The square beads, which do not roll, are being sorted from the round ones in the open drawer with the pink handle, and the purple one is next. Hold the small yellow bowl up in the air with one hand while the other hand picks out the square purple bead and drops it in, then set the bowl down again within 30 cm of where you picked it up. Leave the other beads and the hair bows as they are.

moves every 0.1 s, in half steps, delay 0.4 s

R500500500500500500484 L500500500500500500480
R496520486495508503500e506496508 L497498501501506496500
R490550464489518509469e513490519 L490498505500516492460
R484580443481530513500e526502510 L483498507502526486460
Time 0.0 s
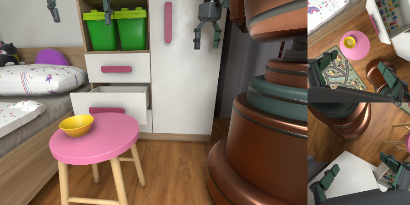C521 R566509442500600500422500437138e634474491 L451486384500600500578500563138e491427304

R482592431478534516466e540524485 L477500512502534482460
R473590431476536518500 L474506511502538480460
R466584433476536518472 L470512509502540480460
R452572439476536518500 L467520506502540480460e472502550
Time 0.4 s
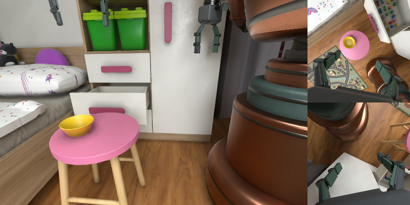C521 R565515437496600495417494444116e635473492 L450486385504600500582497557115e490427306

R439562446476536518481 L465526506504538480460e472494550
R423548453476538518500 L467528504503534482460e475492547
R407536461478538518487 L470524503502528486465
R394524465478538518500 L479518502501522490500
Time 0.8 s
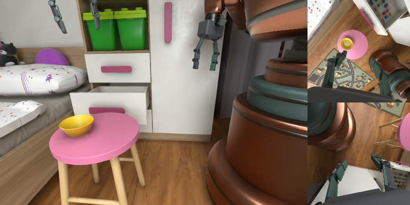C521 R560528427487598485409482462084e641479487 L445487386515599499591486540083e487427312

R386516469478536518483e475524438 L483514501500516494500e488500526
R381512471477536520500e469518438 Le492494512
R381510473477538520486e466516435 L496504499500504500500
R382510474478536518500
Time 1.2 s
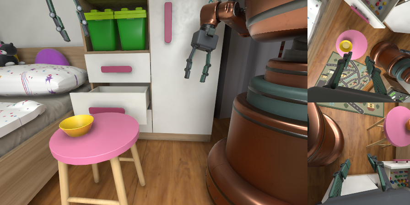C521 R547537419474594476406470485063e643486476 L440492387526597497595476521047e482427320

R389508474478534516491
R404508479481530515500
R420506481485526514496
R437504487488522511500
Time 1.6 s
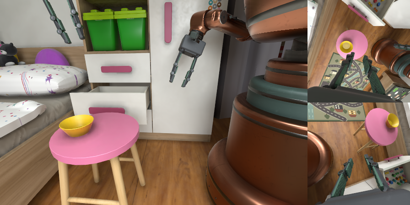C521 R525539414458586471409460512042e636489463 L438493387527596496595474516035e481427324

R453502490491516508500e482500469
R470502495494510506500
hold
hold
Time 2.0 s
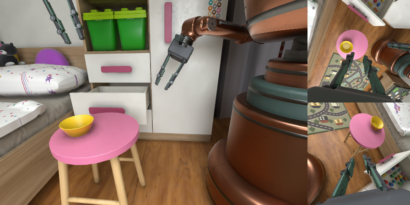C521 R510541411448580470415456530034e631490453 L438493387527596496595474516035e481427323

R500498500
hold
hold
hold
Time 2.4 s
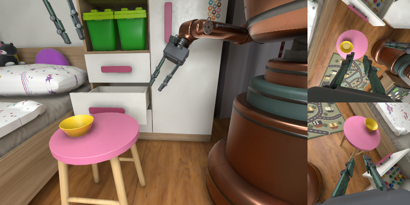C521 R506541410444578470418455535034e629490451 L438493387527596496595474516035e481427323

hold
R500498500 L500502500
Re498506499 L500506500e497506501
Re497514501 L500512500e497512501
R500498500e497522503 L502518501e497518501
Re496526505 L502524501e496522499
Re496530507 L502528501e496526499
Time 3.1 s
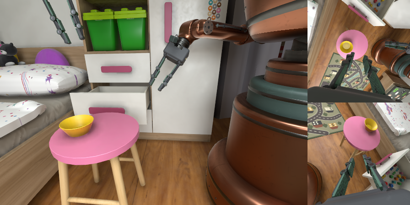C521 R506541410444578470418454535034e629490451 L438494387527596496595474516035e481427323

Re494536506 L500532500e496530501
R500498500e493542508 L500538500e494534500
Re491546508 L500542500e494538498
Re489550507 L500546500e494540498
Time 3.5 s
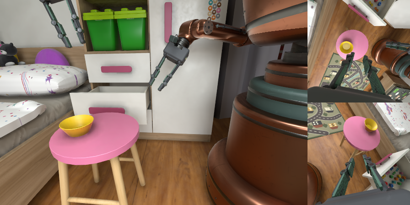C521 R506541410444578470418454535034e629493451 L438497387527596496595474516035e480429323

Re487552507 L502548501e494542498
Re485554508 L500550500499500497500e492544498
Re483556507 L503554499e492544498
Re481556507 L500554500e492546498
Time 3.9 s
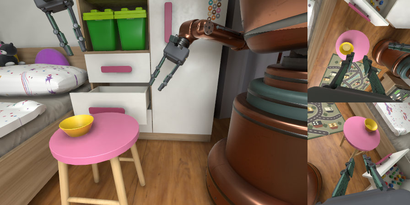C521 R506541410444578470418454535034e628502453 L438505387527596496595474516035e480436323

R500498500e480556504 L502556501500500500500e495544496
Re478554504 L500556500e495544496
Re479554502 L500556500e495542496
Re477554501 L500556500e494542498
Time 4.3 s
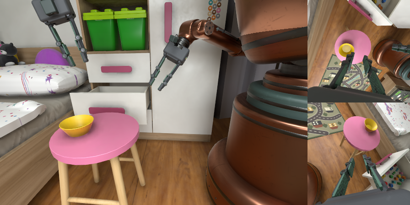C521 R506541410444578470418454535034e626509454 L438513387528596495595473516035e479442323

Re475554501 L500556500e495542496
Re472554502 L502554501e495540496
R500500500e470554501 L500550500e493538496
Re470554501 L500546500e493534496
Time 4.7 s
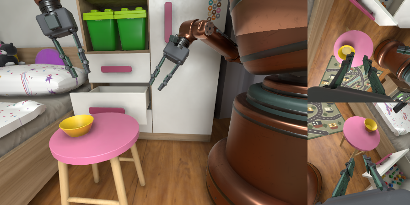C521 R506541410444578470418454535034e623518454 L438522387528596495595473516035e478449322

Re469552499 L502544501e495534496
Re470548497 L502540501e495530496
Re471540497 L502536501e497528497
R500502500e476534497 L500532500e496524499
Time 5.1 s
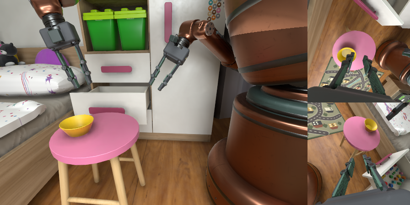C521 R506541410444578470418454535034e618530455 L438533387528596495595473516035e476458321

Re482526498 L500526500e498522499
Re484522497 L500522500e498518499
L500516500e501516498
L500512500500500500500
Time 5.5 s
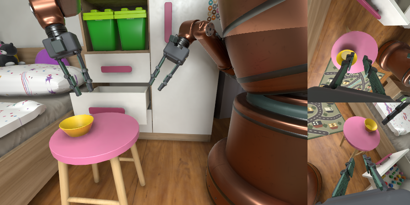C521 R506541410444578470418454535034e613537454 L438539387528596495595473516035e476463321

hold
L502500501
hold
hold
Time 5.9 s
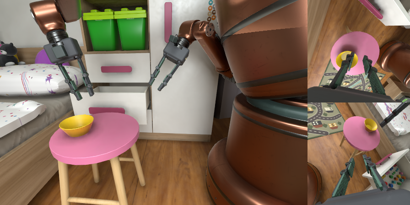C521 R506541410444578470418454535034e611540454 L438543387528596495595473516035e475465321

hold
L483506480503496497500
L462514459507494492500
L437522434512488487500
L422526419514486483500
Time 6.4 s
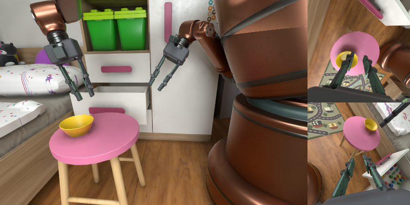C521 R506541410444578470418454535034e611540454 L438543387528596495595473516035e475466321

L418528414514484481500
L424532416514486481500
L447544435510488487500
L474556456507492492500
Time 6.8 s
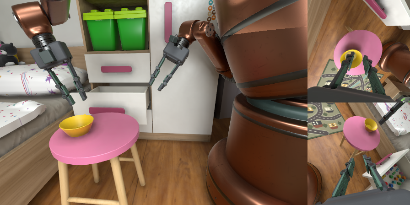C521 R506541410444578470418454535034e611540454 L431545380533594501593468518035e476467320

L502564480501496496500
L520564496
L524554505
L519540506499500502500
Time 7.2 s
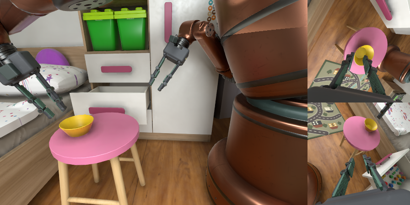C521 R506541410444578470418454535034e611540454 L419551367542590512587456523035e474474326

L511522504
hold
L502502501
hold
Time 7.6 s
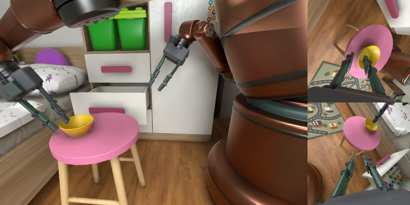C521 R506541410444578470418454535034e611540454 L422561366544589513586455524035e475480327

hold
L502498501500500500466
hold
hold
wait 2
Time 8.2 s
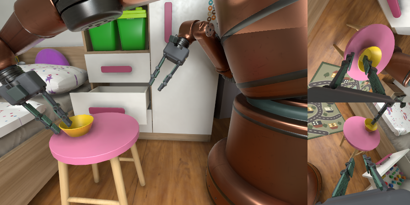C521 R506541410444578470418454535034e611540454 L423564366543589513586455524035e476481327

hold
hold
hold
hold
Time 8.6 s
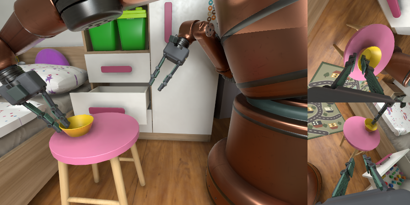C521 R506541410444578470418454535034e611540454 L423563366543589513586455524010e476481327

hold
L500484500
L500460500
L506430508
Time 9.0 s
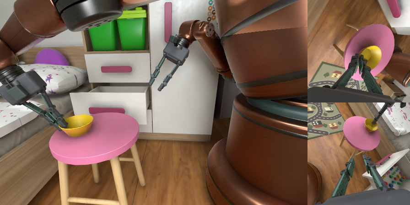C521 R506541410444578470418454535034e611540454 L423563366543589513586455524004e476481327

L516408522500504500500
L535414549500508500500
L555440578501512498500
L572472600501514498500
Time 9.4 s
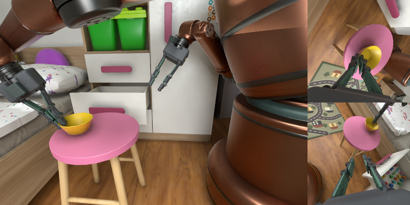C521 R506541410444578470418454535034e611540454 L423558366543589513586455524003e476478325

L579490610501516496500
L580496613501516498500e487512521
L580494615501518498500
L580496613501516498500
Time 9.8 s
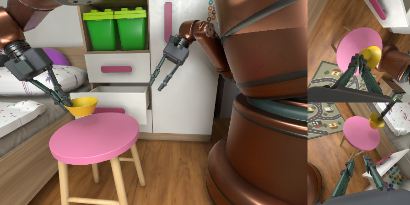C521 R506541410444578470418454535034e611540454 L431547377543590510588456519003e476473322

L580494613503516499500
R497496503496502501500 L577496610503516499500
R487492507488506505500 L574496605503516499500
R477488512477508507500 L565498594501514498500
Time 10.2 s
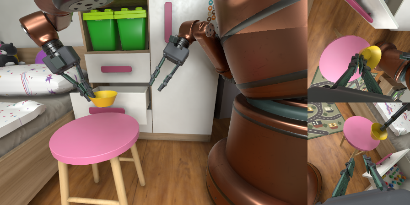C521 R506541410444578470418455535034e611541454 L442547394544590505589455511003e474474325

R468482515469512513500 L557496580501512498500
R460480521462514515500 L543496564
R457478522459516517500e529510488 L531496547502506501500
R457486522462514515503 L522498530502504501500
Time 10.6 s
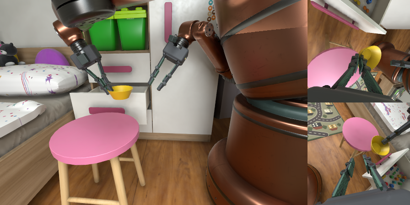C521 R504540411442575467420455539034e612542453 L457546414545589501589455502003e470481335

R456502520469512513500
R458526514478508510500
R460546508487506507500
R467552504
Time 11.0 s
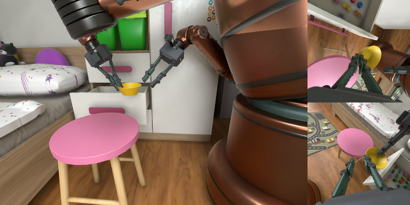C521 R497537414433561457427459555035e616543451 L463546423545589499589455497003e469485342

R475546501
R483530501
R492516500500500500500
hold
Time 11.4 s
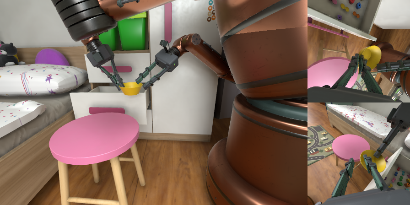C521 R491542416429554454431462562037e618544450 L464546424545589499589455497003e469485342

hold
hold
hold
hold
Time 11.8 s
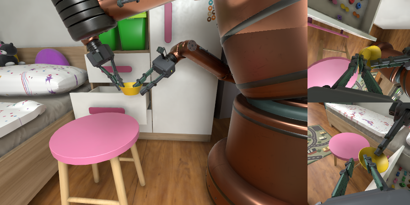C521 R488547416429553454431462562037e618544449 L464546424545589499589455497003e469485342

hold
hold
R499496502
R497494503500500500463
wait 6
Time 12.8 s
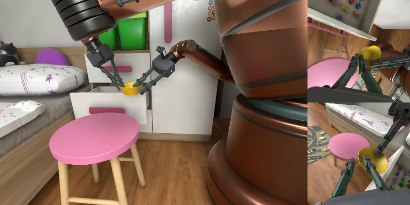C521 R488546417429553454431462562029e617543450 L463546424545589499589455497003e469485342

hold
L496498501500498500526
hold
hold
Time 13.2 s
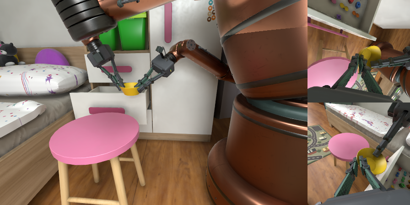C521 R487546417429553454431462562008e617543450 L464546424546589499589454497003e469485342

hold
R500498500
hold
L498494499
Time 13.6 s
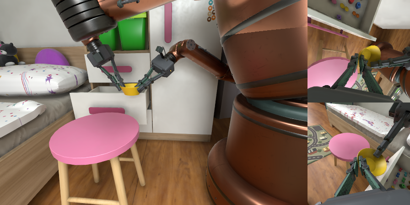C521 R487546417430554453431462561005e617543450 L464546424546589499589454497011e469485342

L487474500e494480500
L475450501e482448505
L461424503499500502500e476434509
L455416511499502504500e473430519
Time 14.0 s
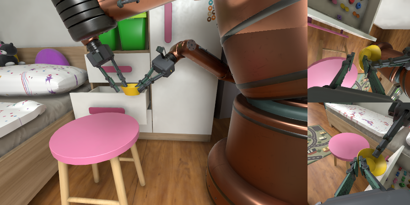C521 R488546417429554454431462562005e617543450 L464546424546589499589454497032e469485342

L460444540495504515500e475464547
L469484574491506529503e474490578
L482522603488508538500e476518604
L489540616487510542500e478518617
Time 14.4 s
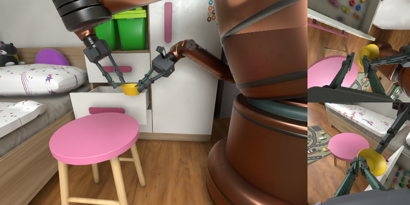C521 R488546417429554454431462562005e617543450 L459537424545589499589455497032e466476344

L490548618486510544500e484524625
L490550618488510546500
L491558608489510543500
L494568592491508537500
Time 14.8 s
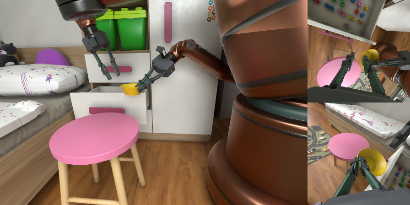C521 R488546417429554454431462562005e617543450 L454534434534594494594466496035e462475354

L498572560494506525500
L501574532
L499562510
L499548502
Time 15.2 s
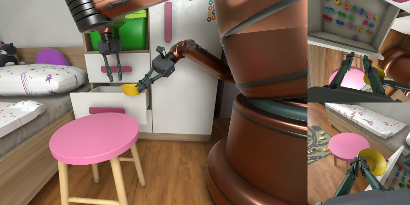C521 R488546417429554454431462562005e617543450 L452544455507598484599491492035e461482379

L500526500
hold
L503502499502500501500
hold
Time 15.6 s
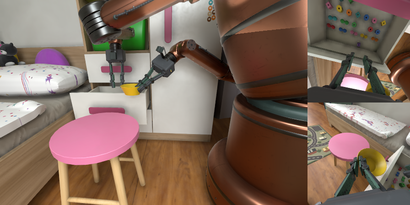C521 R488546417429554454431462562005e617543450 L452554461499598481600499490035e463487384

hold
L499512502499492502500
L497524503499484502500
L496540505497474503500
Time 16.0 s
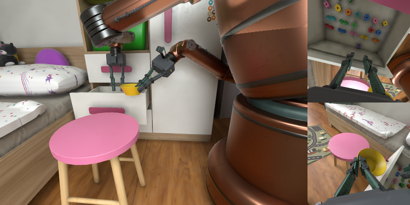C521 R488546417429554454431462562005e617543450 L452558461498598482600500490035e464489384

L494550506497470503500
L496564505499470504500
L496580501499474504500
L498592493
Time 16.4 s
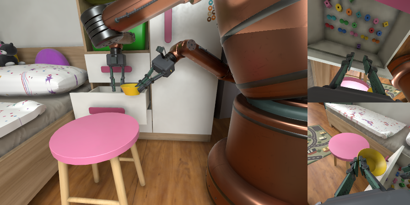C521 R488546417429554454431462562005e617543450 L452560462499598482600500495035e465490385

L499594491501492503500
L500588487504498501500
L502576488
L500566487506500502500
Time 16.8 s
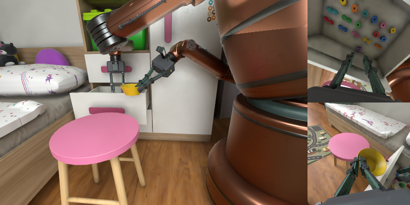C521 R488546417429554454431462562005e617543450 L451569462500598481599502511035e467495387

L501556490
L500544492506500502500
L502532494
L501518496
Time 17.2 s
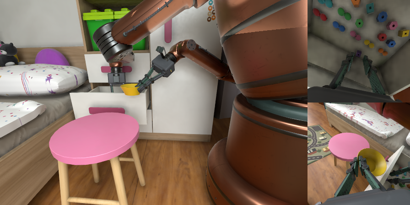C521 R488546417429554454431462562005e617543450 L451586460501598481599502514035e471502387

L501508498
hold
hold
hold
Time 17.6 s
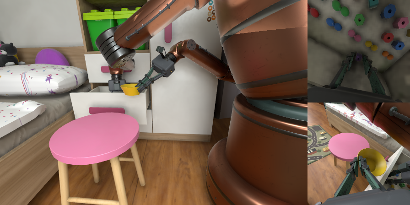C521 R488546417429554454431462562005e617543450 L451594459500599484599502515035e473505386

hold
hold
L500498500500500500473
hold
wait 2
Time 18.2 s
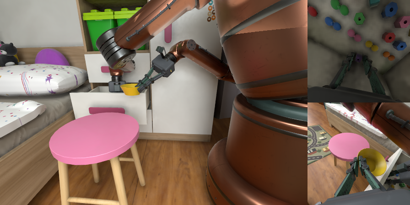C521 R488546417429554454431462562005e617543450 L451595459500599484599502514035e473505386

hold
hold
hold
hold
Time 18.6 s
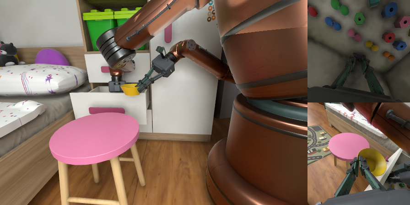C521 R488546417429554454431462562005e617543450 L451594459500599484599502514020e473505386

L499486502
L500460506498502499500e487478507
L498428512496502499500e480466511
L500404519494502500500e476458516
L500392519
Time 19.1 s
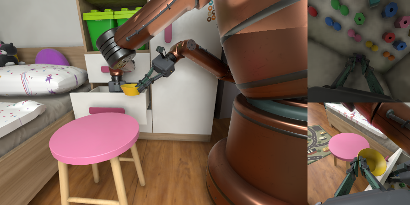C521 R488546417429554454431462562005e617543450 L451594459500599484599502514019e473505386

L502388515494500498500
L501384511496500499500
L501384509
L500382506e477448501
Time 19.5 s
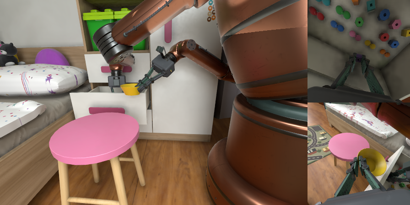C521 R488546417429554454431462562005e617543450 L451585460500599483599503513019e470501386

L501378503e470426501
L511382485499496496500e464408480
L528394456502488488500e465404449
L545414424502480482500e472420414
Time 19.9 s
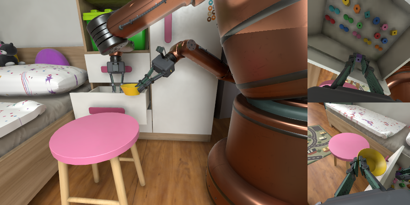C521 R488546417429554454431462562005e617543450 L451564463500598481599503513019e465491387

L557434403503476476500
L565446392504474474500
L568452389504472472500
L566454389504472472500
